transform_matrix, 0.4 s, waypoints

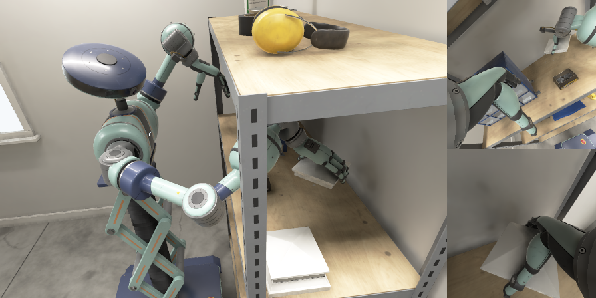R 704 -297 1205, 30 27 -91, 69 -73 1, 96, tips 16 -28 114, 21 120 114, 4 116 119, -12 123 110. L 383 -31 1382, 0 0 -100, -100 0 0, 96, tips 15 12 123, 21 -106 124, 4 -106 125, -13 -107 122. Camera 370 -977 1721, 4 86 -51, 99 -9 -8
right matrix: 0.663 0.687 0.297 0.704 0.630 -0.726 0.274 -0.297 0.404 0.005 -0.915 1.205; gripper: 0.096; thumb: 0.016 -0.028 0.114; index: 0.021 0.120 0.114; middle: 0.004 0.116 0.119; ring: -0.012 0.123 0.110
left matrix: 0.002 -1.000 0.000 0.383 -1.000 -0.002 0.002 -0.031 -0.002 0.000 -1.000 1.382; gripper: 0.096; thumb: 0.015 0.012 0.123; index: 0.021 -0.106 0.124; middle: 0.004 -0.106 0.125; ring: -0.013 -0.107 0.122

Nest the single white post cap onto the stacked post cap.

right matrix: 0.793 0.503 0.344 0.662 0.462 -0.864 0.198 -0.378 0.397 0.002 -0.918 1.220; thumb: 0.015 -0.017 0.119; index: 0.021 0.111 0.118; middle: 0.004 0.109 0.121; ring: -0.013 0.121 0.111
left matrix: 0.002 -1.000 0.001 0.383 -1.000 -0.002 0.001 -0.031 -0.001 -0.001 -1.000 1.382
